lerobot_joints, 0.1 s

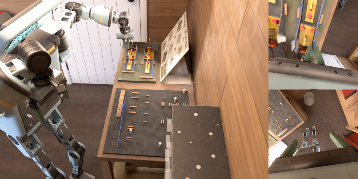R joints 138 33 -84 89 -58 114 -115, 396 -171 491, 0 0 -100, 0 -100 0, 110. L joints 107 119 -107 94 -93 78 -93, 145 709 86, 0 0 -100, -93 -38 0, 12. Torso joints 499. Base. Camera 919 -540 1124, -36 61 -70, 88 47 -5
{"right_j1.pos": 138.2, "right_j2.pos": 33.0, "right_j3.pos": -83.8, "right_j4.pos": 89.3, "right_j5.pos": -57.7, "right_j6.pos": 114.2, "right_j7.pos": -114.9, "right_grip.pos": 100, "left_j1.pos": 106.9, "left_j2.pos": 119.1, "left_j3.pos": -106.7, "left_j4.pos": 93.7, "left_j5.pos": -93.2, "left_j6.pos": 77.6, "left_j7.pos": -92.6, "left_grip.pos": 11, "t1.pos": 498.6, "forward.pos": 0.0, "left.pos": 0.0, "turn_left.pos": 0.0}

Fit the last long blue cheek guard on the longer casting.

{"right_j1.pos": 137.9, "right_j2.pos": 33.1, "right_j3.pos": -83.9, "right_j4.pos": 89.3, "right_j5.pos": -57.8, "right_j6.pos": 114.1, "right_j7.pos": -115.1, "right_grip.pos": 100, "left_j1.pos": 106.2, "left_j2.pos": 119.7, "left_j3.pos": -102.5, "left_j4.pos": 95.3, "left_j5.pos": -93.0, "left_j6.pos": 81.4, "left_j7.pos": -91.9, "left_grip.pos": 11, "t1.pos": 499.6, "forward.pos": 0.0, "left.pos": -0.1, "turn_left.pos": 0.0}
